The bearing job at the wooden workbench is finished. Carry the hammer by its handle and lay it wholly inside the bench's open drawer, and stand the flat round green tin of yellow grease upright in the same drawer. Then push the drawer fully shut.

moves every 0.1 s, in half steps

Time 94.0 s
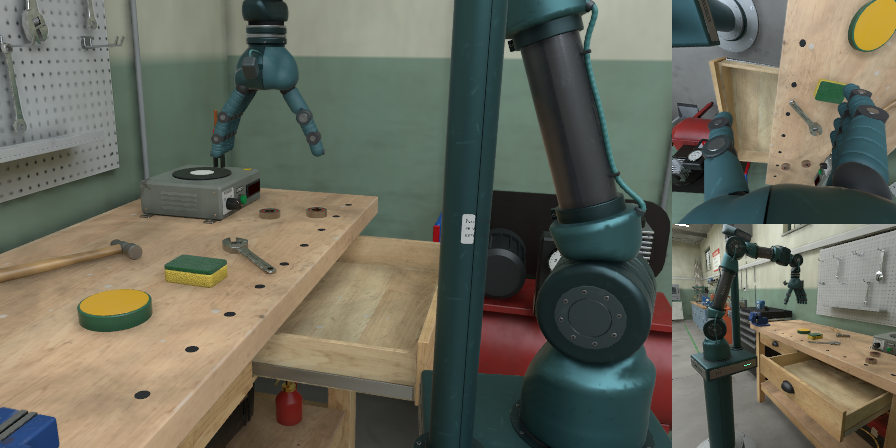C516 R474535486500600500400500510126t500424645i535574647m512574647r488574647l465574647

hold
Ri500503499l500503499
Ri500511495l500511495
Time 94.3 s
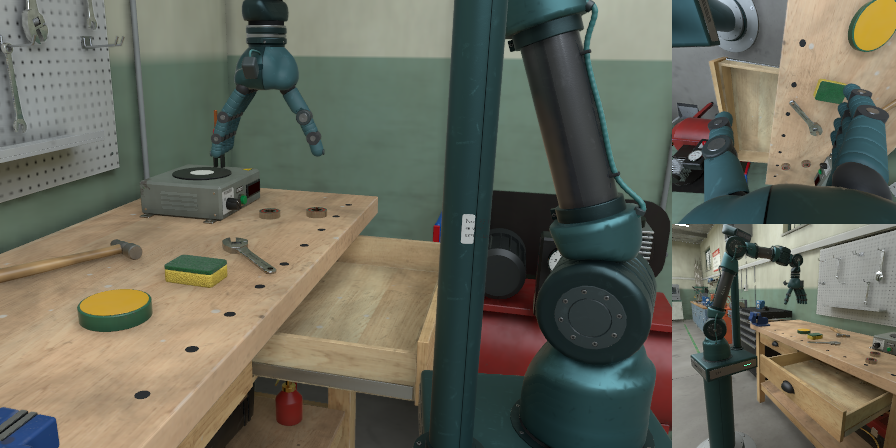C516 R474535486500600500400500510126t500424645i535575646m512574647r488574647l465575646

Ri500517491l500517491
Ri500519489l500519489
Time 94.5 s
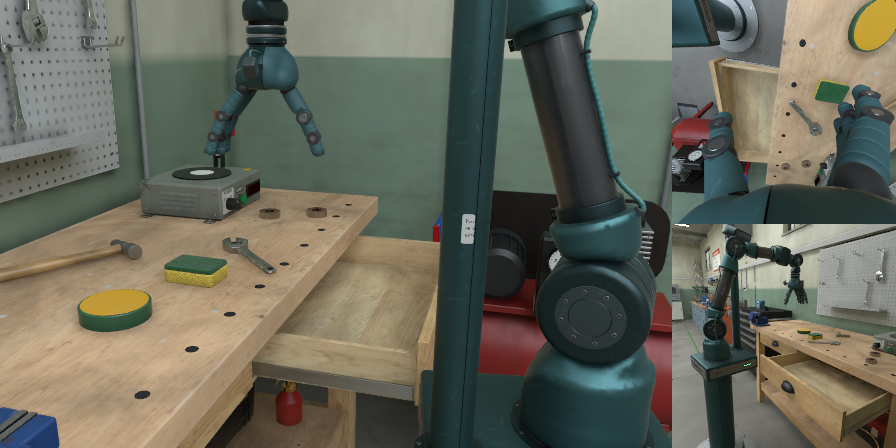C516 R474535486500600500400500510126t500424645i535585641m512574647r488574647l465585641

Ri500514491l500514491
Ri500512491l500512491
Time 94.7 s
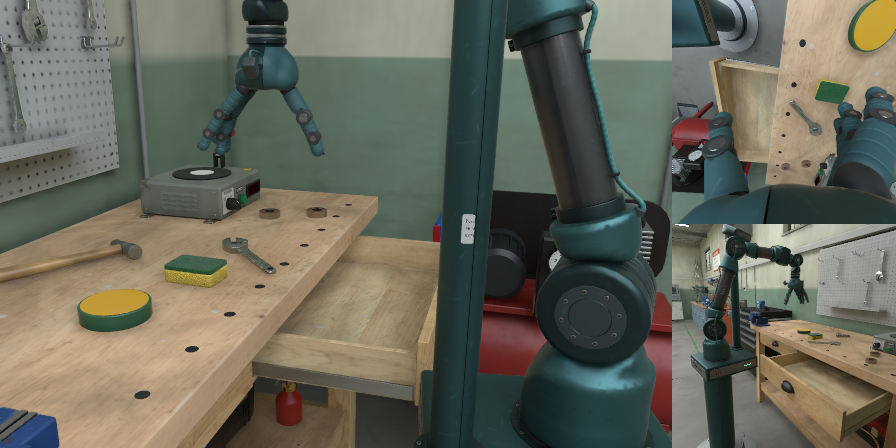C516 R474535486500600500400500510126t500424644i535594636m512574647r488574647l465594636

Ri500509493l500509493
R500500500
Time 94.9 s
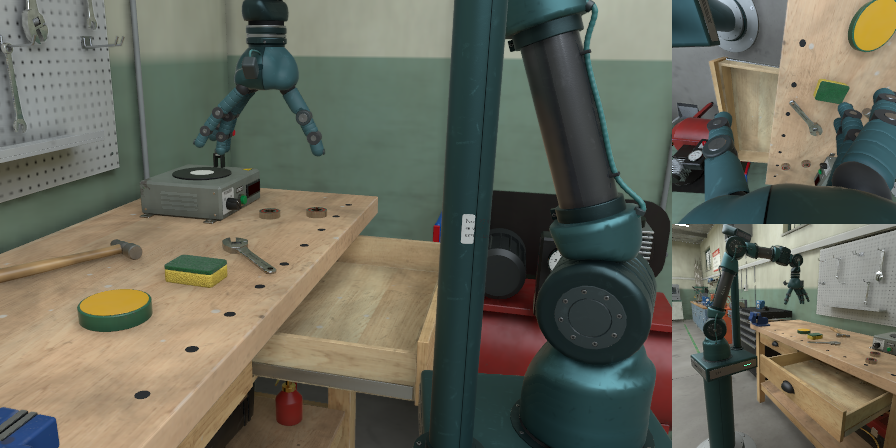C516 R474535486500600500400500510126t500424644i535600631m512574647r488574647l465600631

Rt500498499i500500501m500499500r500499500l500500501
Rt500496497i500485510m500497500r500497500l500485510
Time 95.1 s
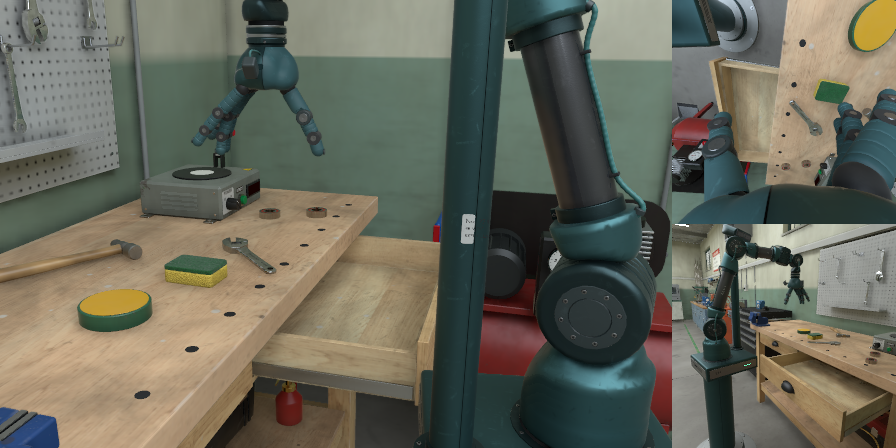C516 R474535486500600500400500510126t500424644i535601630m512573647r488573647l465601630

Rt500503501i500485511m500482505r500482505l500485511
Rt500526509i500485510m500482505r500482505l500485510
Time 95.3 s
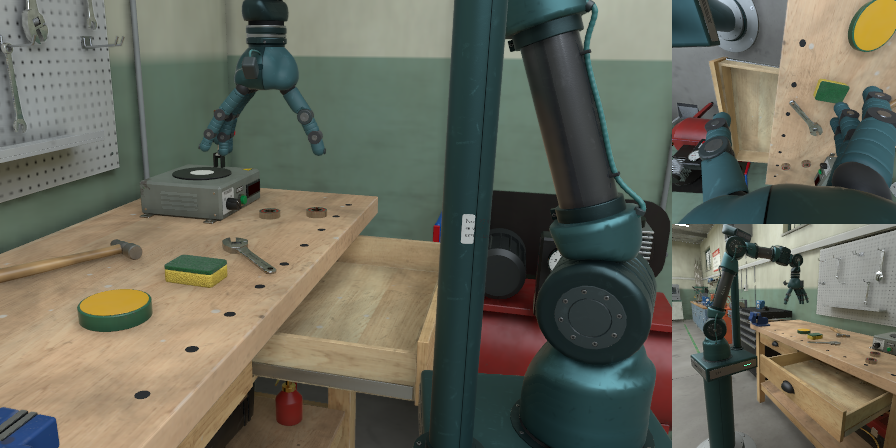C516 R474535486500600500400500510124t500423644i535589639m512565649r488565649l465589639

Rt500527509i500483509m500482504r500482504l500483509
Rt500531507i500483508m500485502r500485502l500483508
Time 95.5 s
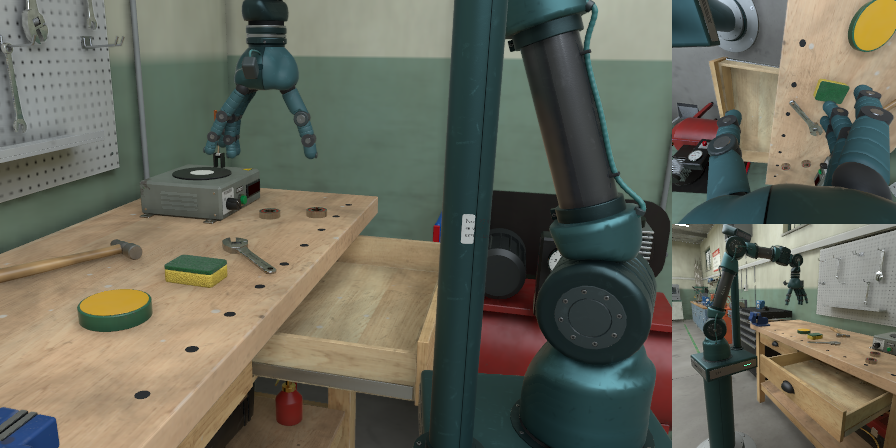C516 R474535486500600500400500510097t500439650i535580644m512554651r488554651l465580644

Rt500536503i500483507m500489501r500489501l500483507
Rt500535500i500482506m500491500r500491500l500482506
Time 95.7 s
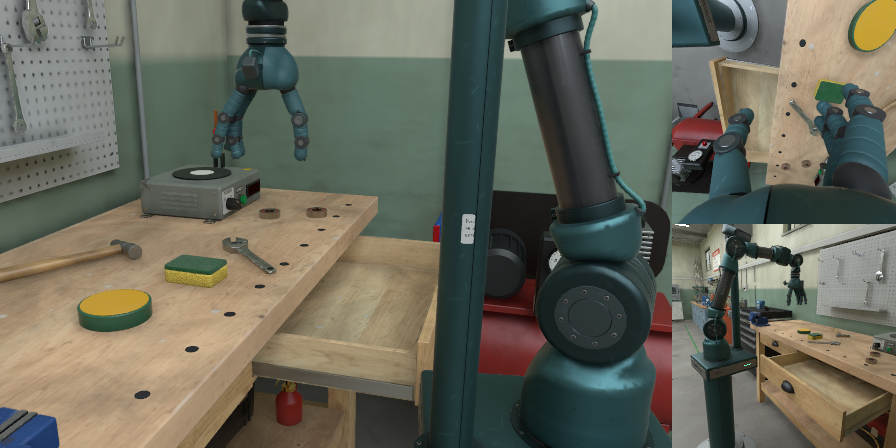C516 R474535486500600500400500510074t500456652i535570648m512548652r488548652l465570648

Rt500535496i500482505m500493499r500493499l500482505
Rt500533493i500482504m500494499r500494499l500482504
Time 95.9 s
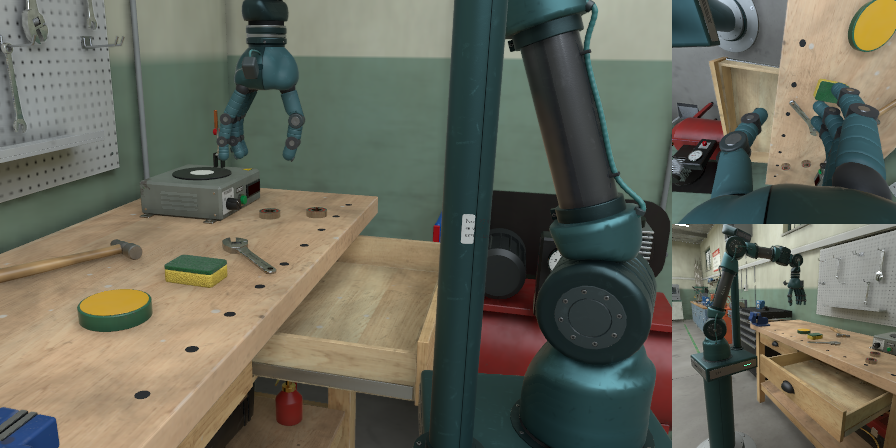C516 R474535486500600500400500510052t500473651i535560651m512543651r488543651l465560651

Rt500533489i500482503m500494499r500494499l500482503
Rt500531486i500482502m500494498r500494498l500482502
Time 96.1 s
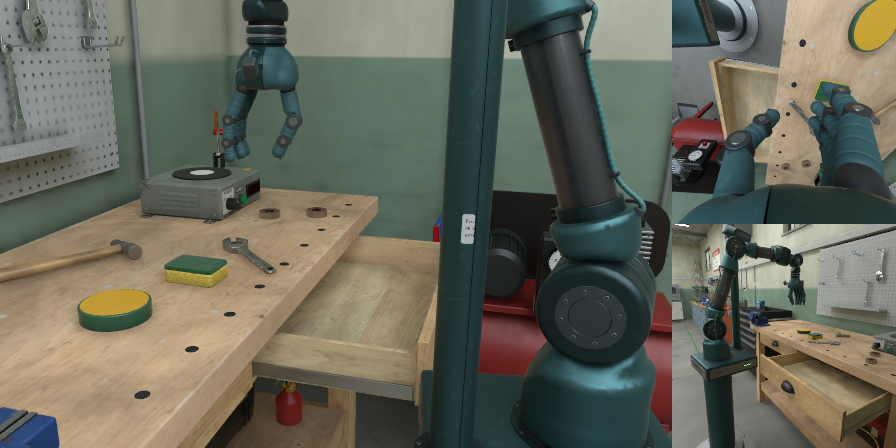C516 R474535486500600500400500510032t500489647i535549653m512540651r488540651l465549653

Rt500530483i500482501m500495498r500495498l500482501
Rt500527480i500482500m500495498r500495498l500482500
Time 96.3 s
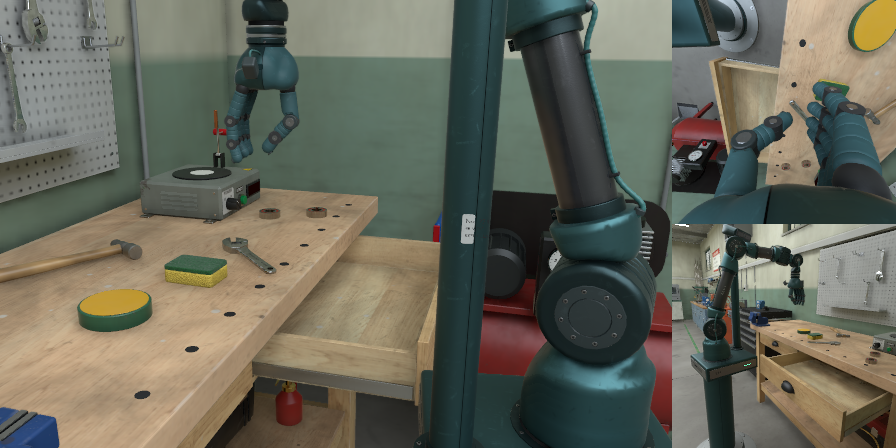C516 R474535486500600500400500510013t500505639i535539654m512536649r488536649l465539654

R497502500t500523480i500482499m500495498r500495498l500482499
R489506503501502501500t500517481i500482498m500495498r500495498l500482498
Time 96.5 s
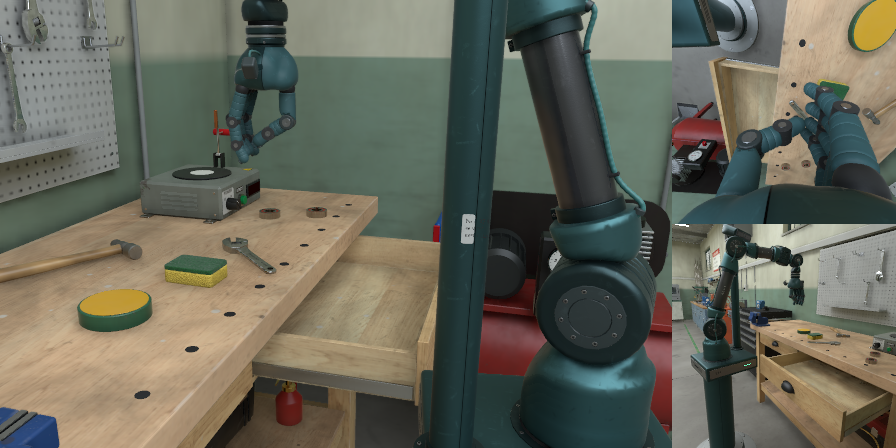C516 R474535486500600500400500510000t500517629i535528653m512533648r488533648l465528653

R475512510503506503500t500511482i500482497m500495498r500495498l500482497
R454524521506512505500t500507484i500484496l500484496
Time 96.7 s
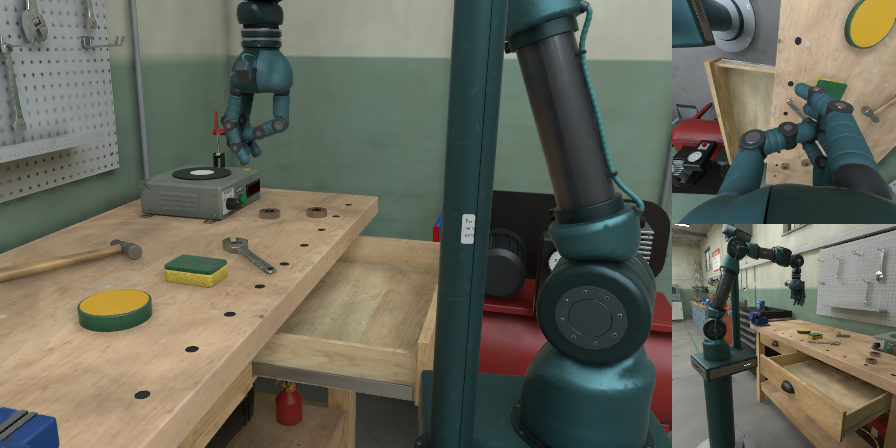C516 R471537487499600501401499512000t500525617i535518652m512531647r488531647l465518652

R433536529508516510500t500503486i500488496l500488496
R415546537509520511500t500501494i500492496l500492496
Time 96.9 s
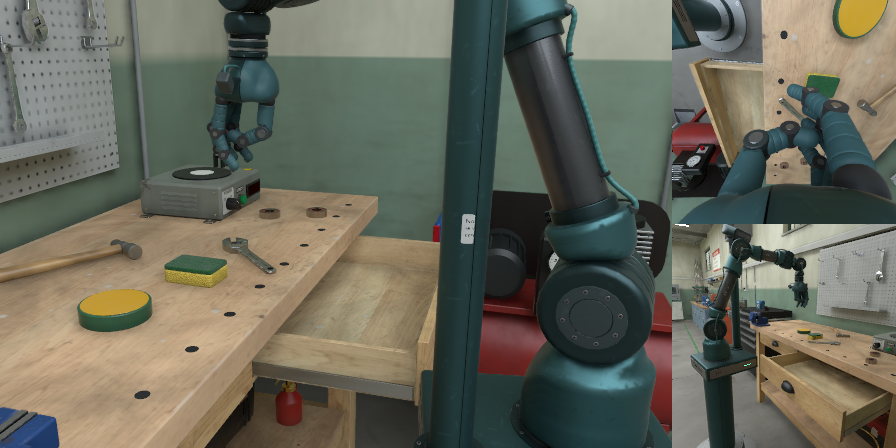C516 R463541490496600504402495518000t500525610i535511649m512530647r488530647l465511649

R406550538510522512500t500500496i500494496l500494496
R403552539512522514500t500500496i500495496l500495496
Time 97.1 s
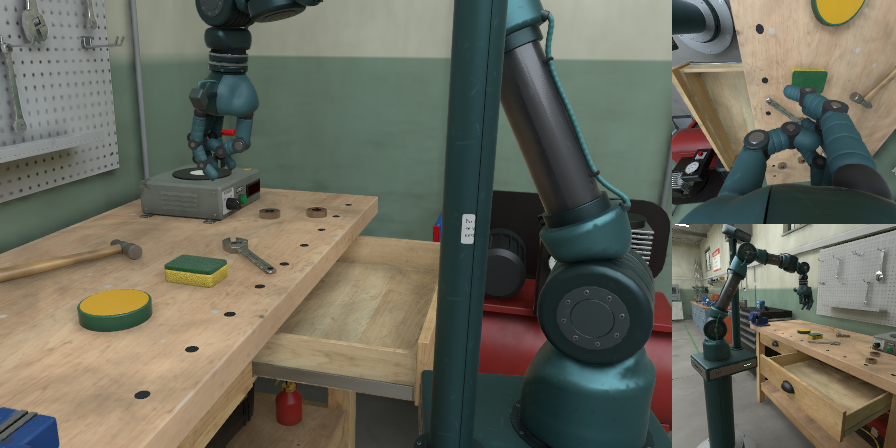C516 R454546494492599508404490526000t500526608i535507647m512530647r488530647l465507647

R401552540511522515500t500499496i500495496l500495496
R403552541509522517500t500500496i500495496l500495496
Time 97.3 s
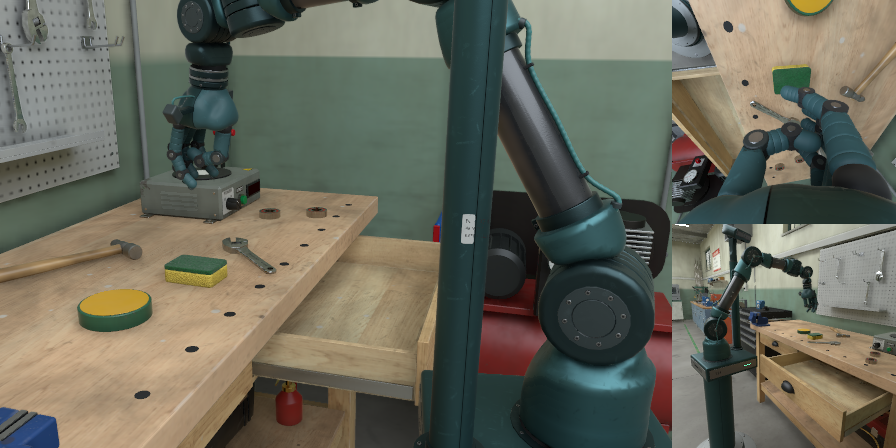C516 R444551499488599512407485533000t500525606i535504644m512530647r488530647l465504644

R401552540509522517500t500500496i500496497l500496497
R401552540511522518500
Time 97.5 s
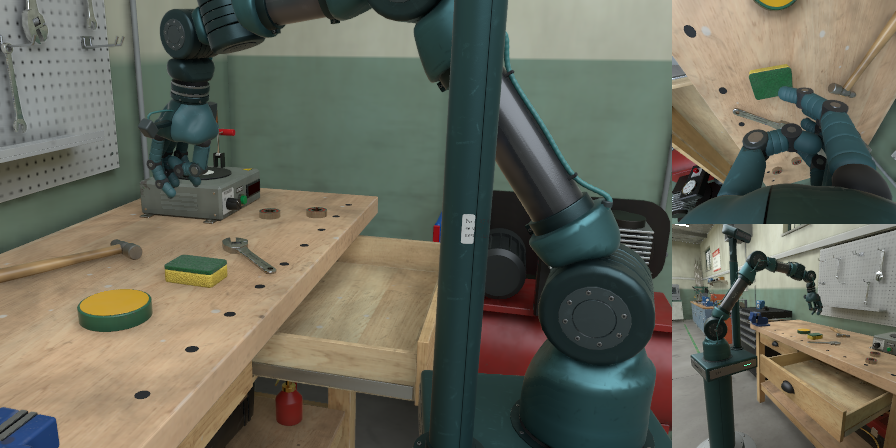C516 R434556503484597516410479539000t500526604i535502642m512530647r488530647l465502642

R401552540511522518500
R403552541509522517500t500500499
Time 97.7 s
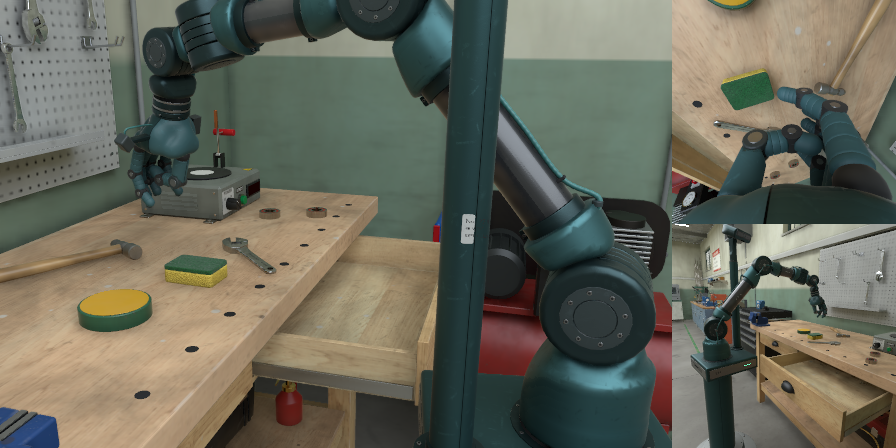C516 R424562507480596521415473545000t500526603i535501642m512530647r488530647l465501642

R403552539508520518500t500500501
R401552540508520518500
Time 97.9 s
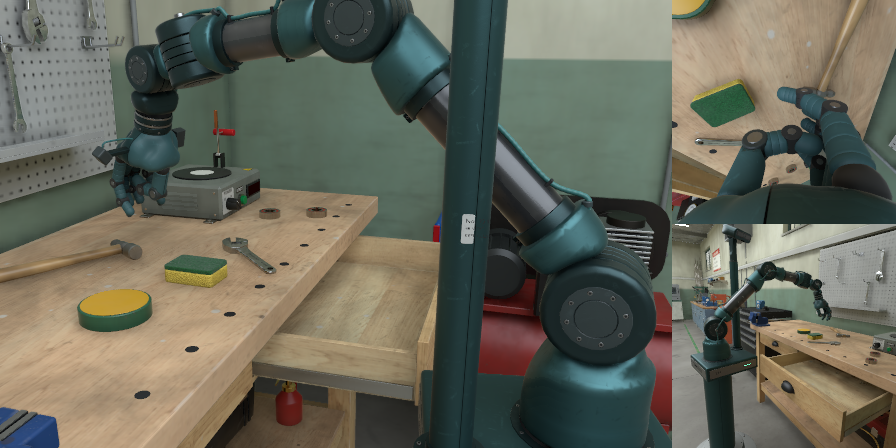C516 R416566510478595524419469549000t500526603i535501642m512530647r488530647l465501642

R403550541507520520500t500500502
R403552541507522520500t500500502
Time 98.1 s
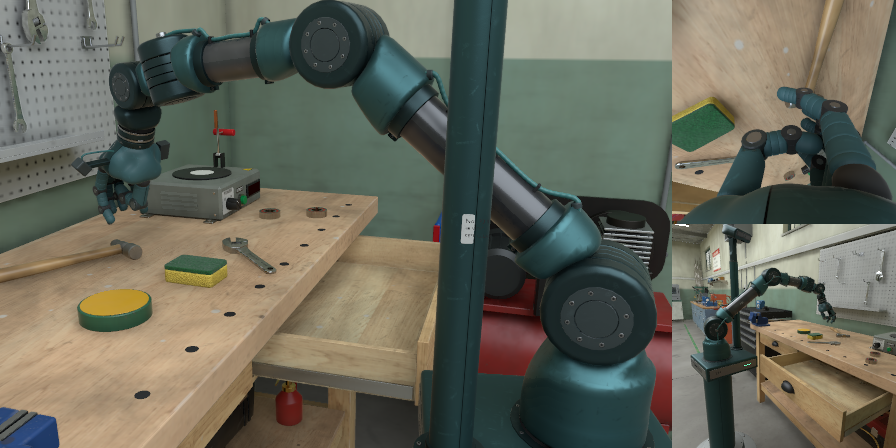C516 R404572516473592528426461555000t500526605i535501642m512530647r488530647l465501642

R406550538507520520500
R410548534507518520500
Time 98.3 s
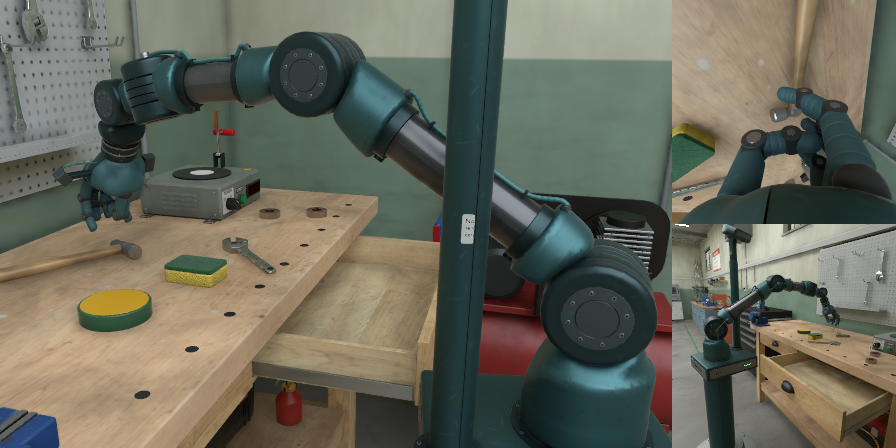C516 R395577520470590532433456560000t500527606i535501642m512530647r488530647l465501642

R422540532506516517500
R443530524505512513500
